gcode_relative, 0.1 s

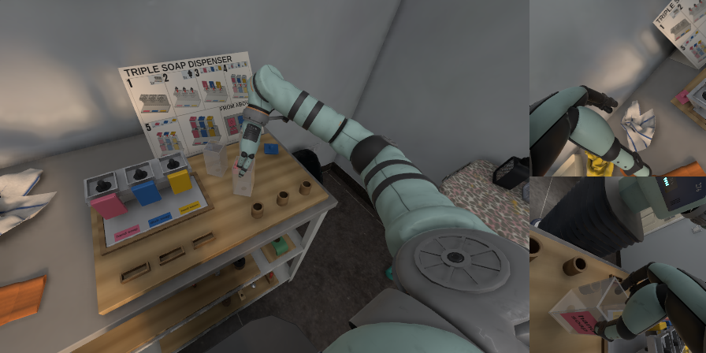R 486 -221 974, 16 19 -97, -76 65 0, 30, tips 13 10 105, 13 69 105, 5 36 60. L 498 262 1241, 0 0 -100, -100 0 0, 81, tips 13 10 103, 18 -89 104, 3 -90 105. Base. Head -31 41. Camera 130 -44 1369, 55 -39 -74, -51 -86 6

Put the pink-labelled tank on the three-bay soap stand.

T1 G91 G1 X3.7 Y11.7 Z18.1 A-0.3 B0.6 C-5.5 S15.0
T1 M100 (thumb) 0.8 2.6 -1.1
T1 M100 (index) 0.1 -2.0 -1.3
T1 M100 (middle) 0.0 0.0 -1.3
